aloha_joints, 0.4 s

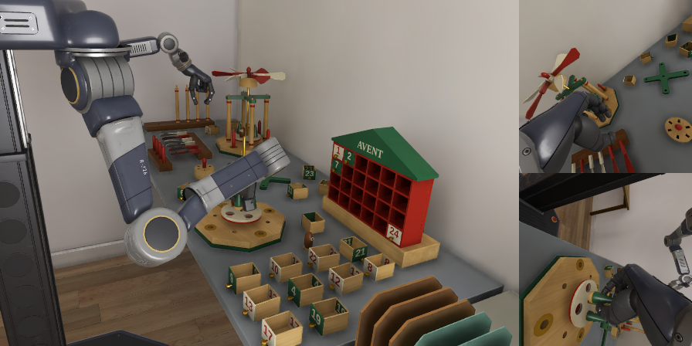R joints 67 38 -79 97 89 -89 -127, 401 -113 114, 43 47 -77, -74 68 0, 8, tips 15 29 124, 15 61 126, 6 44 67, -10 41 60, -22 40 54. L joints 87 85 -81 93 82 -62 6, 485 450 254, 0 0 -100, -100 0 0, 26, tips 15 -26 125, 24 -67 125, 7 -67 125, -10 -40 66, -21 -39 59. Torso joints 581. Base. Camera 23 -1005 568, 41 83 -37, 90 -43 4
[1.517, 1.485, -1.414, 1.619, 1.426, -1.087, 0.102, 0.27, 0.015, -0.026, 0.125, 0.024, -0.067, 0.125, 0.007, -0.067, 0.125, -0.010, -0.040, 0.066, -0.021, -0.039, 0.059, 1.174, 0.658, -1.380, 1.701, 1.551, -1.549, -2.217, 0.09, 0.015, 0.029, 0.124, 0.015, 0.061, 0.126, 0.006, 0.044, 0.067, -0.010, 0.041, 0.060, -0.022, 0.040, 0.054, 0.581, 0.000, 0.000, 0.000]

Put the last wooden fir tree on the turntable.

[1.518, 1.485, -1.414, 1.620, 1.427, -1.088, 0.102, 0.27, 0.015, -0.026, 0.125, 0.024, -0.068, 0.125, 0.007, -0.067, 0.125, -0.010, -0.041, 0.065, -0.021, -0.039, 0.059, 1.095, 0.630, -1.417, 1.664, 1.528, -1.523, -2.273, 0.00, 0.016, 0.034, 0.123, 0.016, 0.056, 0.124, 0.006, 0.044, 0.067, -0.010, 0.042, 0.059, -0.021, 0.040, 0.054, 0.581, 0.000, 0.000, 0.000]
